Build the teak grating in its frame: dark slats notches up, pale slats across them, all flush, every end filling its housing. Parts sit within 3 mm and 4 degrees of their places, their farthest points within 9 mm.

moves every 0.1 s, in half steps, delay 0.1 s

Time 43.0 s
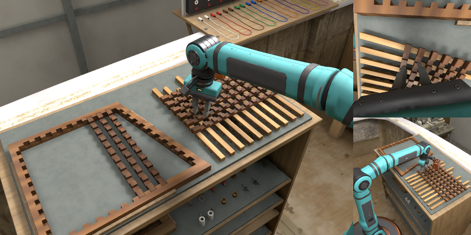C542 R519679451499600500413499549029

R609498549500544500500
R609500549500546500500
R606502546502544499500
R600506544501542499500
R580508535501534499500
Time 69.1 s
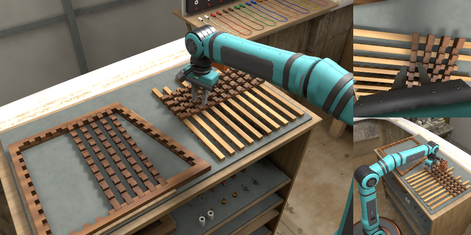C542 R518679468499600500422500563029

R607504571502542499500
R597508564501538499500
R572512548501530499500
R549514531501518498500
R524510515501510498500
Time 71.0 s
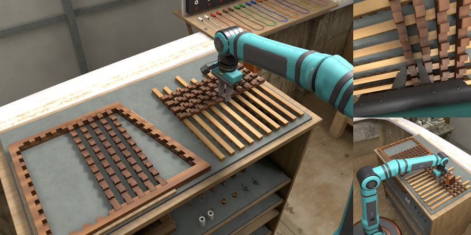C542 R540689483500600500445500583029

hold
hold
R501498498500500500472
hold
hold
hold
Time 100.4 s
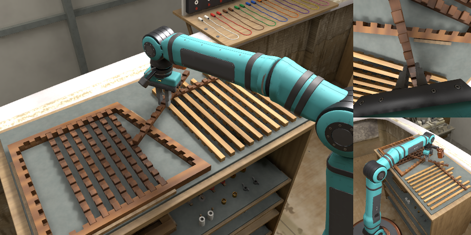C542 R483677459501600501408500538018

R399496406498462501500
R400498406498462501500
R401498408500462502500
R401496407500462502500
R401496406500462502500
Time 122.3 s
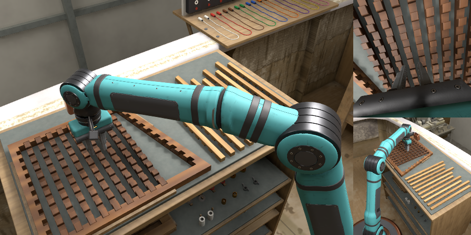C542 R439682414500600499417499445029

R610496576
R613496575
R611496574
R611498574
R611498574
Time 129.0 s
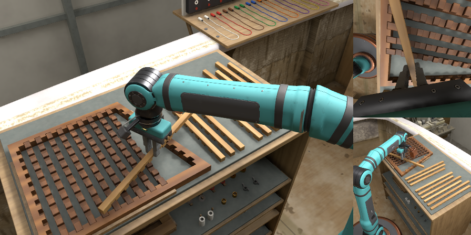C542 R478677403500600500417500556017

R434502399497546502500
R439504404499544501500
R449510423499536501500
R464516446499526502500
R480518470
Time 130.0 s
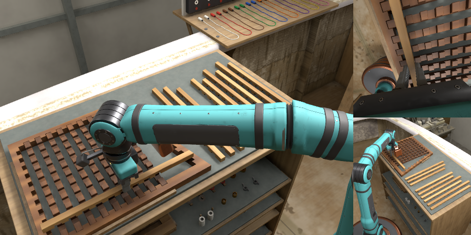C542 R461681379498600499444500583017

hold
hold
hold
hold
R504496501
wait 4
R503502499
R503508499
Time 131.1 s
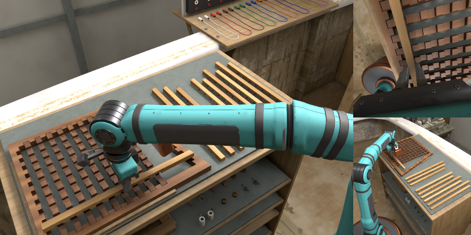C542 R461681379498600499444500583017

R504512501
R504510501
R503506499
hold
hold
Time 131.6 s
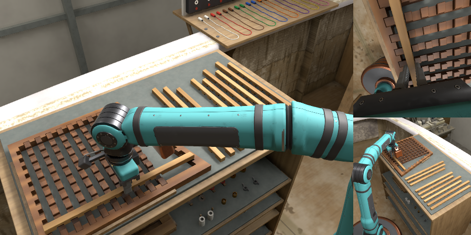C542 R462684379498600499444500583017

hold
R501500498
R501504498
R501506498
R503506499
R506504499
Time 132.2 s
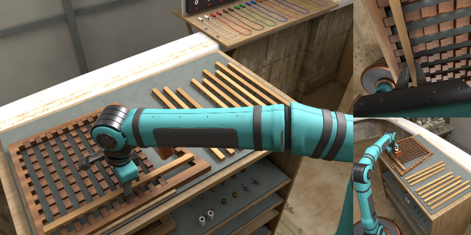C542 R461685379498600499444500583017

R507502500
R504502501501500498500
R504504501501500498500
R503508499
R503510499
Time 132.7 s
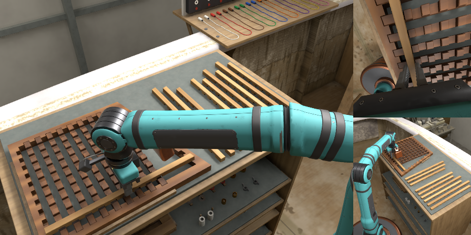C542 R462686380500600500444500583017

R501512498
R501514498
R501514498
R501512498
R501512498
hold
R501508498
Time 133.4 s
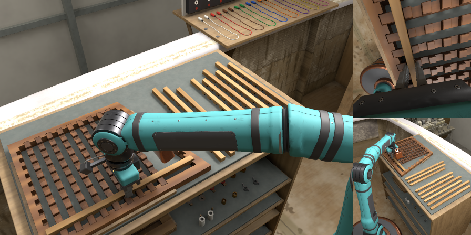C542 R462688380499600500444500583017

R501504498
hold
hold
R503496499
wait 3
R501498498500500500511
hold
R503496499
R504488498
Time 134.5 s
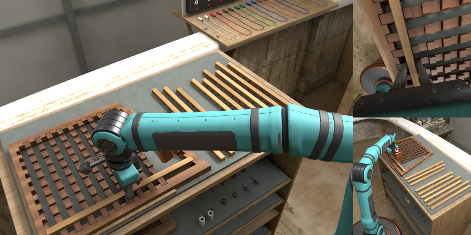C542 R462688380500600500444500583028

R502478497
R506476492
R510484485
R515492481
R517498478
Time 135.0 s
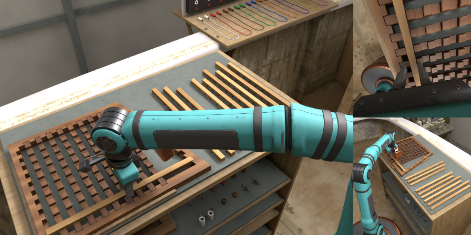C542 R463686378500600500444500583028

R514502483
R508508488
R503512495
R501514498
R503514499501500498500
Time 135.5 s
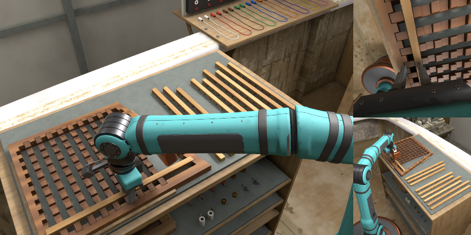C542 R464687376500600500444500583028

R503516499
R503520499
R503520499
R503520499500500500500
hold
R503514499
R503506499
R503504499
R503502499
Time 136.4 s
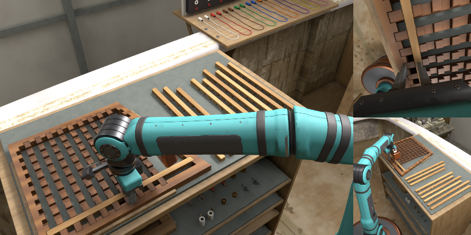C542 R464688376500600500444500583028

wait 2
R504488501
R512474508500496500500
R531464533500488500500
R553462560500478500500
R573472583502470501500
R585482597502466501500
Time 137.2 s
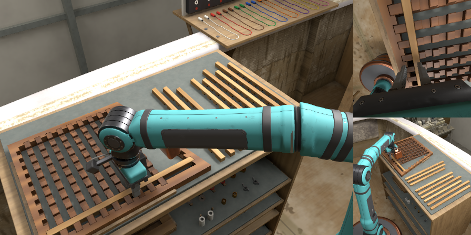C542 R468684380500600500440500580028

R589490603502464501500
R589494604500462500500
R590496605501462499500
R590498605502462499500
R591496606502462499500
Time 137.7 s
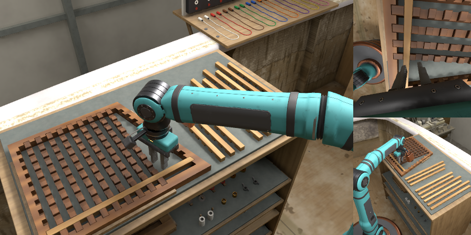C542 R486682402500600499421500561028

R592498607502462499500
R590498607502462499500
R590498606503462501500
R590498606503464501500
R592496606502464499500
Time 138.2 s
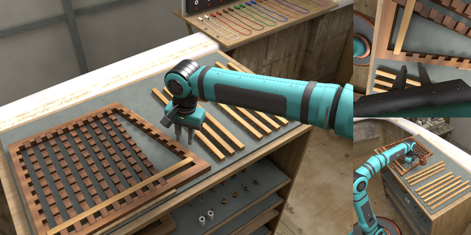C542 R505682425500600499407500536028

R591498605502462499500
R591498606502462499500
R590498606502462500500
R591498606502462500500
R590498606502462498500
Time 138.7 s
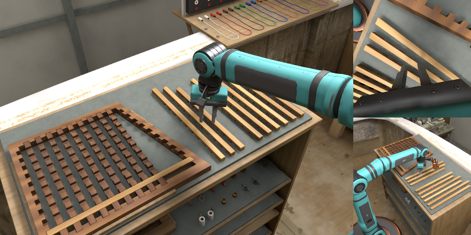C542 R523682447499600500400499509028

R592498607502462498500
R590498608500462498500
R590498607500462500500
R590498607500462500500
R590498605502462500500
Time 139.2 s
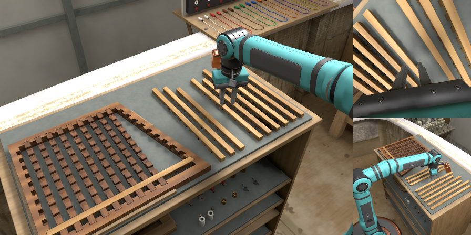C542 R542682470500600499402500481028

R591500606502462499500
R588502605503464499500
R584508600503466499500
R576512590500468500500
R556518566500476500500
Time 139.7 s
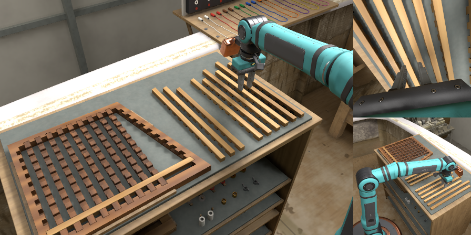C542 R561683492500600500411500455028

R538520542501484498500
R519516519
hold
hold
hold
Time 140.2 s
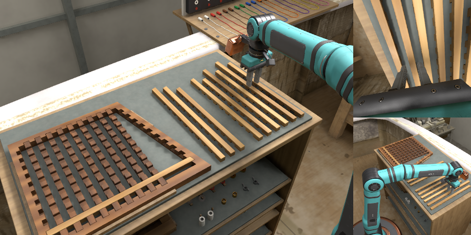C542 R569686502500600500417500445028

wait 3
R498498499
hold
hold
R499498497
hold
hold
R501508498
R501518498
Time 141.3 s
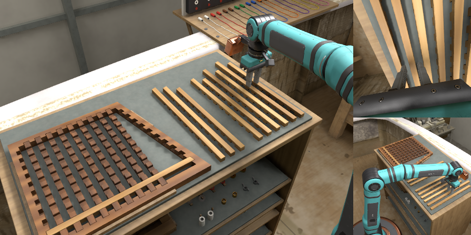C542 R568687502500600500417500445028

R501526498
R498526499
R499516497
hold
R501500498
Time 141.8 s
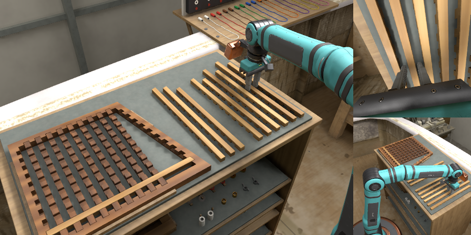C542 R568691502500600500417500445028

hold
hold
hold
R501498498500498500472
hold
hold
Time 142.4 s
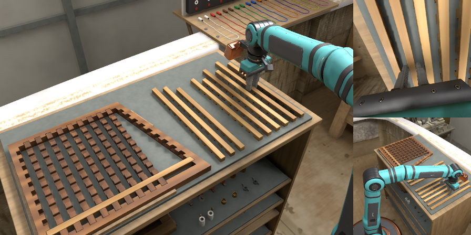C542 R568692502500600500417500444017

hold
R499494497
R499480497
R496462495500502500500
R482440480502508501500
R462428460502516501500
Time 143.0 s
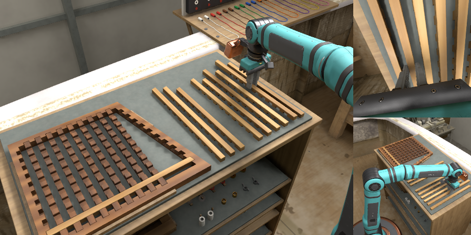C542 R568688502500600500417500445017

R440432435500524500500
R422444417500530500500
R411466406499536502500
R406482401499538502500
R404492399499538502500
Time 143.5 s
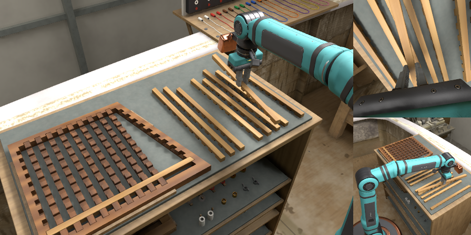C542 R554677487500600500407500463017

R405496399500538500500
R405496400500538500500
R405498399500538502500
R405498399500538502500
R404498399500538502500
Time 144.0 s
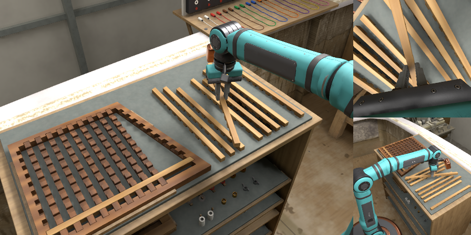C542 R533677466500600501400500491017

R404498399498538502500
R405498399498538502500
R405498399498538500500
R405498400500538500500
R404496400500538500500
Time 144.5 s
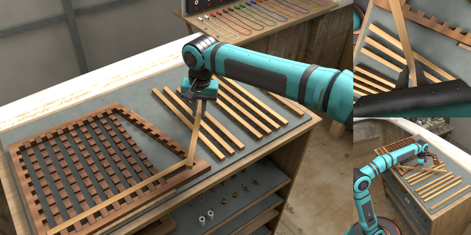C542 R512677444500600500402500519017

R406496400500538502500
R405496400499538502500
R406498400499538503500
R404498399498538501500
R405498400498538501500
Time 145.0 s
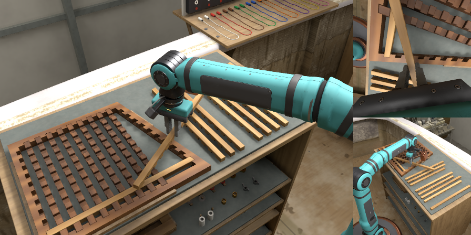C542 R492677423500600501411500546017

R405498400497538502500
R405498399497538502500
R405500399497538502500
R404500401497536503500
R408506403497536503500
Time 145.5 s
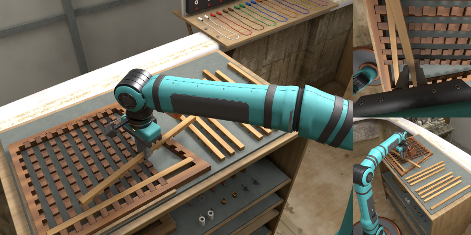C542 R471677402500600500428500570017

R414512410497534503500
R433522431499526502500
R453528453499518502500
R476528475
R491522489
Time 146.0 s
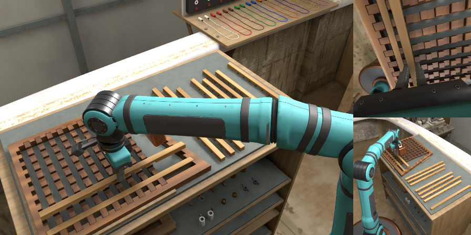C542 R456681386499600499444500583017

R499512497
hold
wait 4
R504496501
hold
R506494499
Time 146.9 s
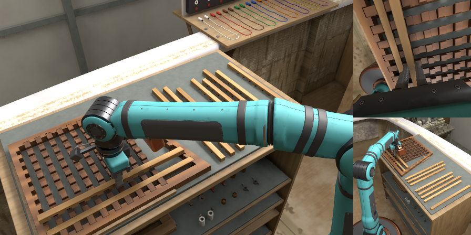C542 R455684386498600499444500583017

hold
hold
hold
R503502499
R503506499
R503508499
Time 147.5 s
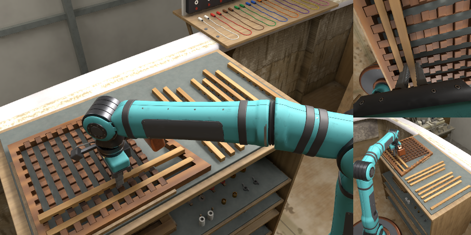C542 R455684386498600499444500583017

R504506501
hold
R506500502
R506502502501500498500
R504504501502500497500
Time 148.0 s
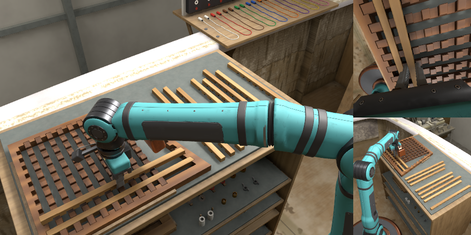C542 R456685386499600499444500583017

R503508499
R503510499
R504512498
R501514498
R501516498
